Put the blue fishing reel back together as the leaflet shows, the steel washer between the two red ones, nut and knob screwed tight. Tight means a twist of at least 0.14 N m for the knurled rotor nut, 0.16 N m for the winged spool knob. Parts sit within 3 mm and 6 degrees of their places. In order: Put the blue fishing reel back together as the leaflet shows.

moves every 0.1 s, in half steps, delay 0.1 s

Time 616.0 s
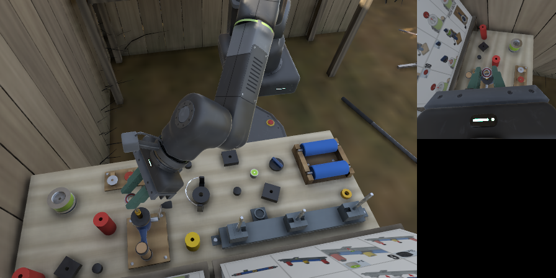C556 R460630308438572470457500590025e530547400

R502500502
hold
hold
hold
R500512500
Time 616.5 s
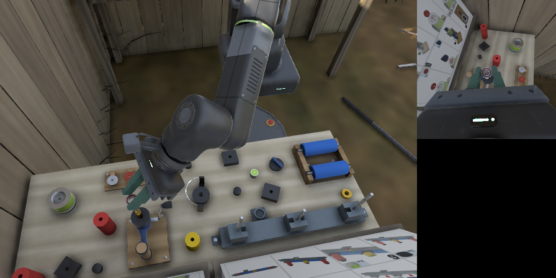C556 R460631308438572469456501590025e530547400

R500524500
R500534500
R502536502
R502534504
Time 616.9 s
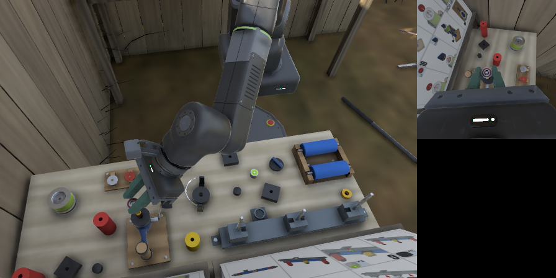C556 R460636307438572470457500590025e529549397

R502526502
R502516502
R502508502
R502504502
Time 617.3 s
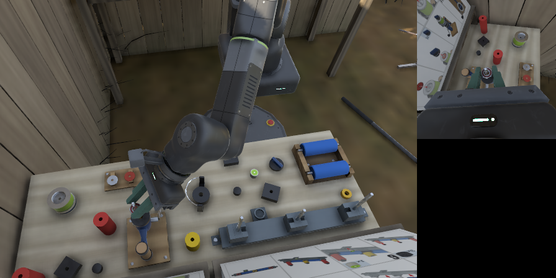C556 R460643307438572470456501590025e528551395

R502500502
hold
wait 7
R502500502
R502504502
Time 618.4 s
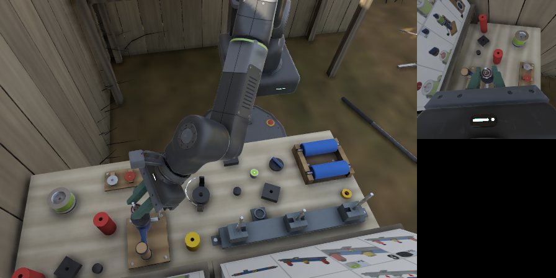C556 R460643307438572470457501590025e528551395

R502508502
R502508504
R502508504
R502508502
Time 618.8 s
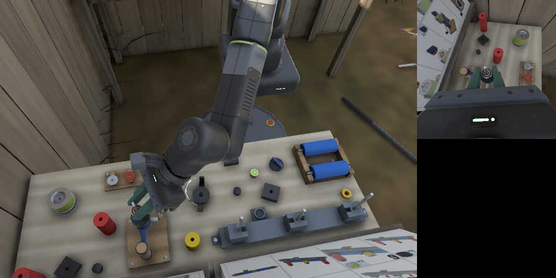C556 R460645307438572470456500590025e527552394

R502508502
R502506502
hold
R502500502
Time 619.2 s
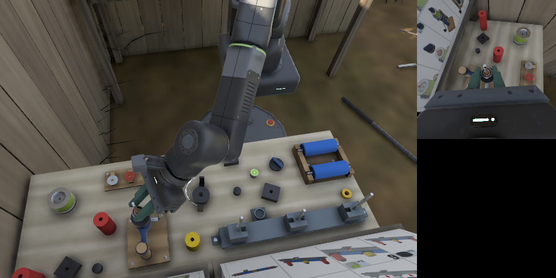C556 R460647307438572470456501590025e527553393

R502502502
R502504502
R502506502
R502508504
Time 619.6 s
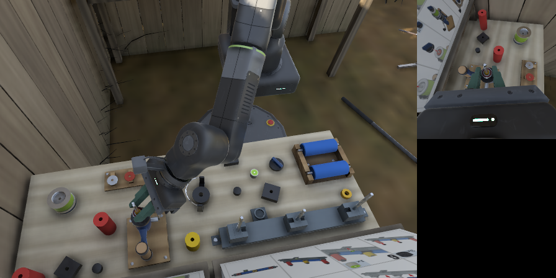C556 R460648307438572470457501590025e527553393

R502508504
R502508502
R502508502
R502508502
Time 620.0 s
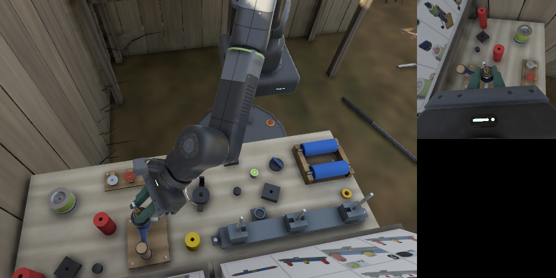C556 R460651307438572470457501590025e526554392

R502508502
R502508502
R502508502
R502504502
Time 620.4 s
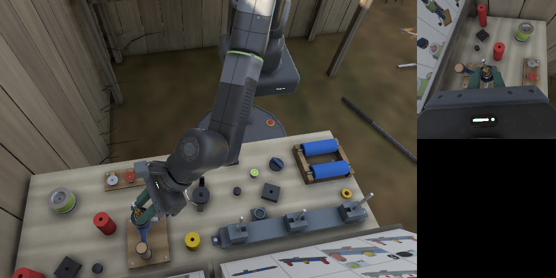C556 R460653307438572470457500590025e526555391

hold
R500500502500500500490
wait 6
R500500502500500500514
hold
hold
hold
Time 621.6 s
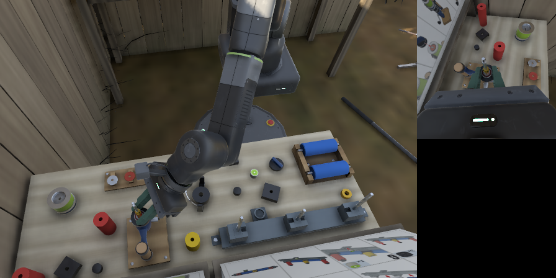C556 R460654307438572470456500590024e526556391

hold
hold
R508490506
R518478512
